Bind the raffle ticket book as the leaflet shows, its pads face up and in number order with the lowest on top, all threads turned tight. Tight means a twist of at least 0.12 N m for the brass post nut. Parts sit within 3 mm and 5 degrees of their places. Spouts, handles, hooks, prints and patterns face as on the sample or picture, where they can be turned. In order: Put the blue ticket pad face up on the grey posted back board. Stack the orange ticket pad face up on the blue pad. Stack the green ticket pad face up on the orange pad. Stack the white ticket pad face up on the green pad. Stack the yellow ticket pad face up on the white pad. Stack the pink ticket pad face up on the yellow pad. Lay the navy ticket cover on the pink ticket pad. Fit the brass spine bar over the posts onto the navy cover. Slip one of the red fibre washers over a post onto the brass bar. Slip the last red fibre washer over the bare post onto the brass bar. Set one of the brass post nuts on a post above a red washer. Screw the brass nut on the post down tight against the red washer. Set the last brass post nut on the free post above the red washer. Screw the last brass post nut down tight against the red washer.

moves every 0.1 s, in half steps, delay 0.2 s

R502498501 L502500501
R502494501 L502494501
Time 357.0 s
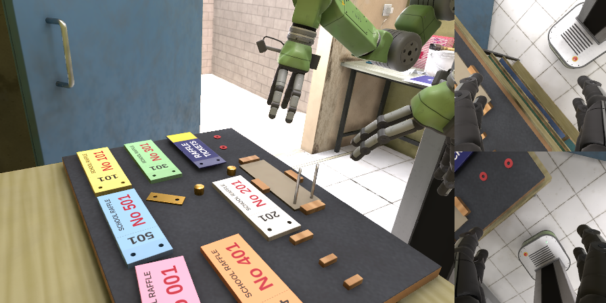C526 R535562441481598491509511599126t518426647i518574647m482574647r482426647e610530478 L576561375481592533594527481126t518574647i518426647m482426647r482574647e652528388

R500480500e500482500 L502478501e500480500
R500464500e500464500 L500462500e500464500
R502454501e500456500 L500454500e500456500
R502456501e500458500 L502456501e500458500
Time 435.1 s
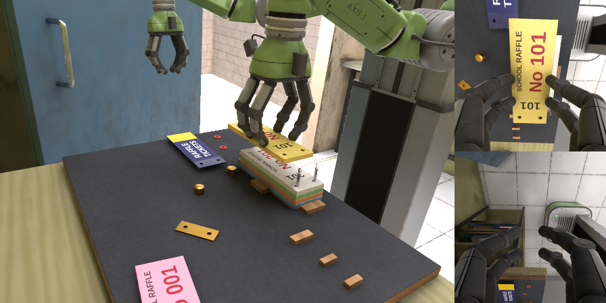C526 R462554494507599488583500556023t518480647i518520647m482520647r482480647e532512499 L524553381499600499586501552041t519528646i518471646m482471646r482531646e591516407

L509512502501500498500
hold
hold
hold
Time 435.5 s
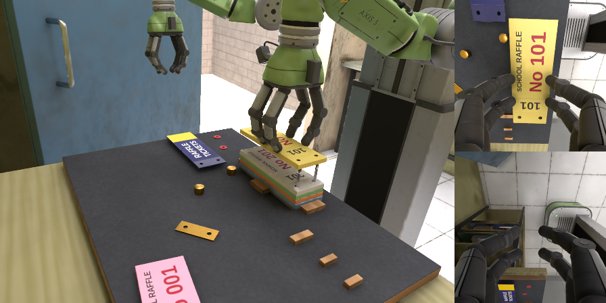C526 R462554494508599488583500556023t518480647i518520647m482520647r482480647e532513499 L528555382501600500586500552041t519528646i518471646m482471646r482531646e597515408

hold
hold
L504498499
hold
hold
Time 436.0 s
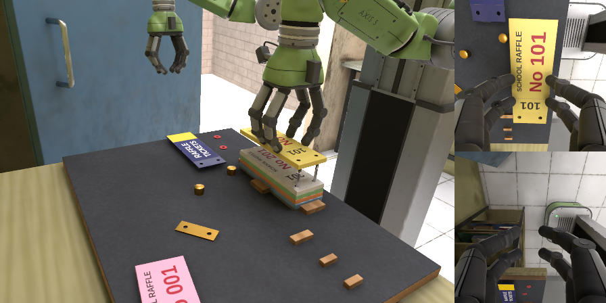C526 R462554494507599488583500556023t518480647i518520647m482520647r482480647e532513499 L528555382501600500586499552041t519528646i518471646m482471646r482531646e597515408

hold
L505500496499500502500
L509502495
L508506498
L504508499
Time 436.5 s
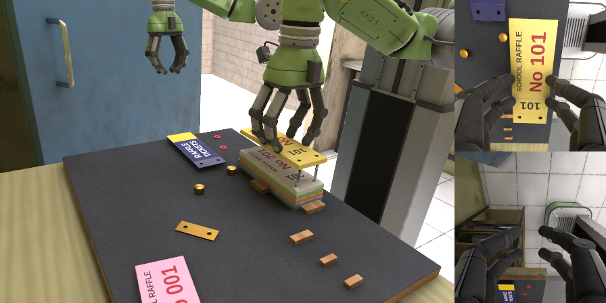C526 R462554494507599488583500556023t518480647i518520647m482520647r482480647e532513499 L528555381500600500586500552041t519528646i518471646m482471646r482531646e597515409

L502512499
L502516499
L502526501
L502530501501500502500
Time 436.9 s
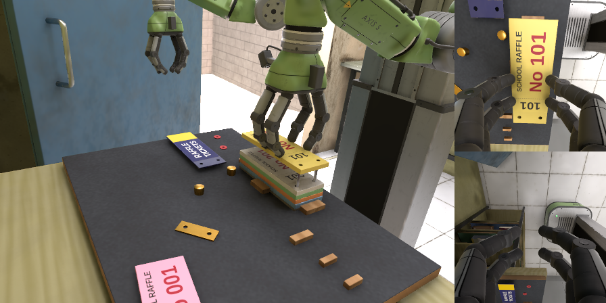C526 R462554494507599488583500556023t518480647i518520647m482520647r482480647e532513499 L529557381500600499586501552041t519528646i518471646m482471646r482531646e598517409

L502528501
L502518499
L502508499
hold
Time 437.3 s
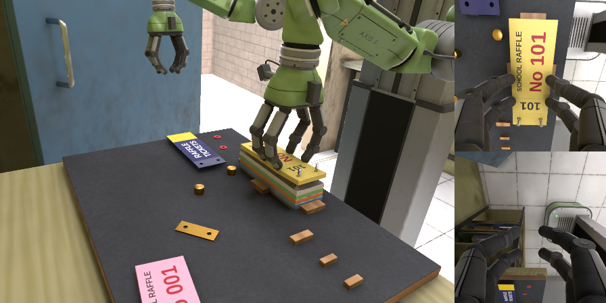C526 R462554494507599488583500556023t518480647i518520647m482520647r482480647e532513499 L529563381499600500586501552041t519528646i518471646m482471646r482531646e599520409

hold
Lt500490497i500517495m500518495r500481495
Lt500497499i500507498m500508498r500491498
Lt500506501i500496500m500496500r500502500
Lt500509501i500492500m500492500r500506500
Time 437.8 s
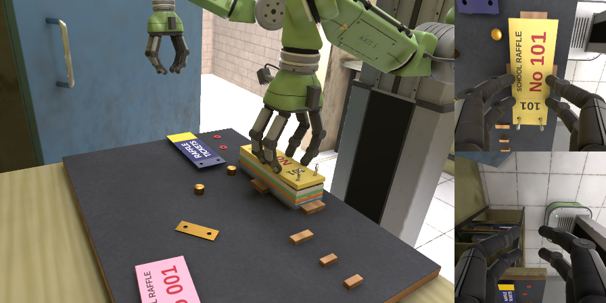C526 R462554494507599488583500556023t518480647i518520647m482520647r482480647e532513499 L529564381499600500585501552041t519528646i518471646m482471646r482531646e599521409

Lt500511501i500490500m500490500r500508500
Lt500509500i500493500r500508500
Lt500504500i500497500m500497500
Lt500499500r500501500
